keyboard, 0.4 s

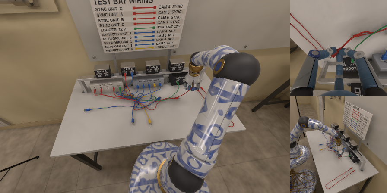R 308 588 566, 16 98 12, -75 4 66, 5, tips 0 -15 146, 7 6 144, -5 6 144. Base. Head -8 50. Camera 1524, 0 77 64, 100 0 0

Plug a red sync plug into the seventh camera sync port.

> a29 r28 w22 i2 q26 l1 z3
